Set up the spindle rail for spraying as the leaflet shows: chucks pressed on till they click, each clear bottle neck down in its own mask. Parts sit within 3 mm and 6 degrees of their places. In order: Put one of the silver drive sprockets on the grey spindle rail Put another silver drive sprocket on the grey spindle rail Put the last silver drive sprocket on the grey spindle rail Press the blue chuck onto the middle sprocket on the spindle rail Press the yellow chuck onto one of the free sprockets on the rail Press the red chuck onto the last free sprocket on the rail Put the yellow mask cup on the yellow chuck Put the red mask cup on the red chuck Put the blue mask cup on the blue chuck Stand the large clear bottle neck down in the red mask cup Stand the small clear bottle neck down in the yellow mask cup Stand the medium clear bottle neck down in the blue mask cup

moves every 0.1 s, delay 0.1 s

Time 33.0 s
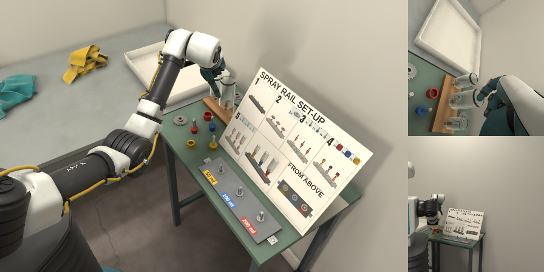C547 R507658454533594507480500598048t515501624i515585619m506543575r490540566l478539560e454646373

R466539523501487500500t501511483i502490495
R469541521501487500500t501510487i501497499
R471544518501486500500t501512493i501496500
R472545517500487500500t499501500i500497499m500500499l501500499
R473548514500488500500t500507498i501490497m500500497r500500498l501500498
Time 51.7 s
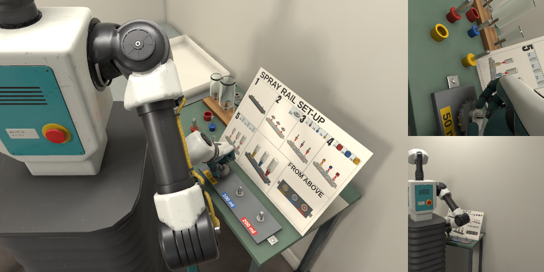C547 R515708410528595488533503594015t517526607i517567608m506544566r490542559l479540553e493636317

R499480502i500501499m500499505r500499505
R499475509499503500500m500499505r500499504l500499504
R499474518499506500500m500500503l500500502
R498471532500511501500r500500502l500500502
R498469543500515501500
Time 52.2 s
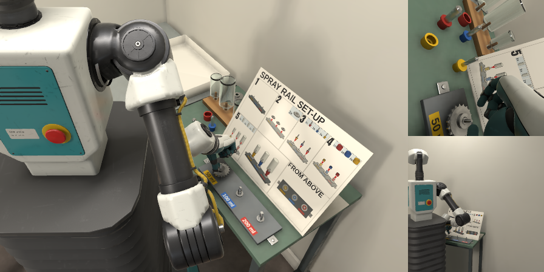C547 R515700412527595486536503593017t516524607i517570607m506543573r490540565l478539558e495637318

R498466551499519501500m500500501
R498466554499520501500
R499466553499520501500
R500468553499521501500
R503470553499521502500
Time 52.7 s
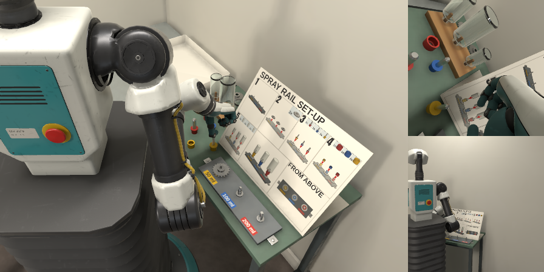C547 R514685434520596479561504579017t516524607i517570607m506543574r490540566l478539560e486658348

R505473553499521502500
R510476553499520502500
R515479553499520501500
R521483551499520501500
R525486550500521501500
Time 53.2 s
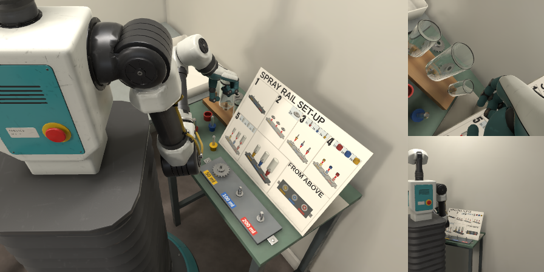C547 R518674458509596473583508555017t516524607i517570607m506543574r490540566l478539560e486662388

R529490545500521502500
R532492541500521502500
R532495534500520501500
R530496527500520501500
R528498520500520501500
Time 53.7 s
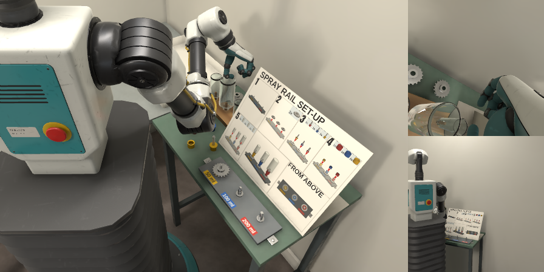C547 R532670479496596471597511524017t516524607i517570607m506543574r490540566l478539560e495651415

R527498515500520501500
R524499510500519500500
R521499506500518500500
R515501503500515500500
R510504501501511500500
